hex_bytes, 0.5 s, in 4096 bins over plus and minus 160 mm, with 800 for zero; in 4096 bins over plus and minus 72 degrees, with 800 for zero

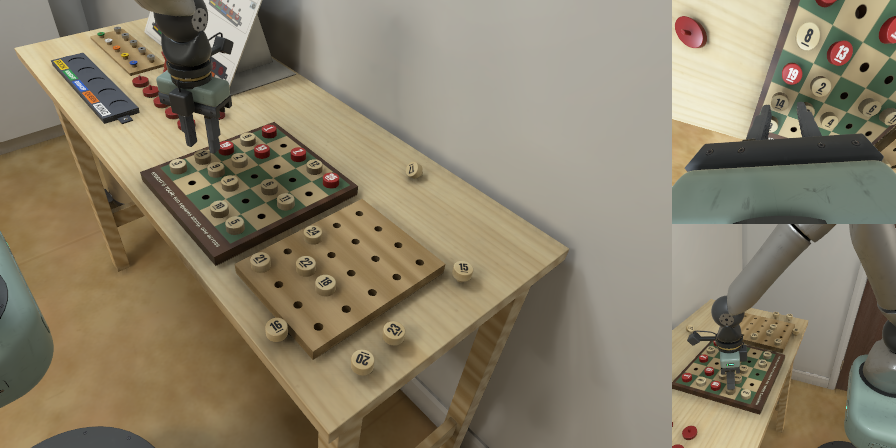R -216 524 774, 0 100 0, 92 0 -40, 37. Camera 588, 2 68 74, 100 -4 0

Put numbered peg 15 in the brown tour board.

760CCD7B17FA7F68E1A9D
